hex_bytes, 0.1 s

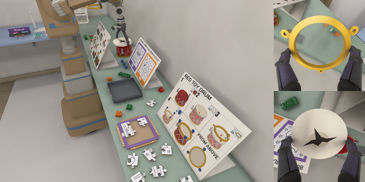R -126 563 1337, 1 100 1, -61 0 79, 126, tips 0 -82 142, 0 80 142. L -419 419 1849, 0 100 0, -85 0 52, 126, tips 0 87 138, 0 -85 140. Base. Camera 765, -1 63 78, 100 2 0

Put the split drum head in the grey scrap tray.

8C46FE8027FD7F07A3000800800800800800800800800800800800800000800800800800800800800800800
